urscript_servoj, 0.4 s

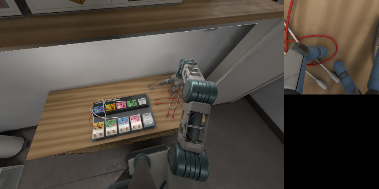R joints -71 4 53 65 0 62 8, 309 619 18, 0 0 -100, 52 86 0, 26, tips 0 -25 158, 114 0 146, 0 20 158, -114 0 146. Torso joints 521. Base. Head 78 60. Camera -46 228 696, 10 49 -87, 98 -21 0
servoj([-1.2408, 0.0719, 0.9223, 1.1355, -0.0037, 1.0819, 0.1428])
rq_move(214)
set_thumb([0.000, -0.025, 0.158])
set_index([0.114, 0.000, 0.146])
set_middle([0.000, 0.020, 0.158])
set_ring([-0.114, 0.000, 0.146])
set_torso([0.521])
set_base([0.000, 0.000, 0.0000])
set_head([1.3625, 1.0480])

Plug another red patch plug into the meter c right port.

servoj([-1.2404, 0.0715, 0.9315, 1.1332, -0.0035, 1.0792, 0.1427])
rq_move(237)
set_thumb([0.000, -0.009, 0.160])
set_middle([0.000, 0.019, 0.158])
set_ring([-0.114, 0.000, 0.145])
set_base([0.000, 0.000, -0.0002])
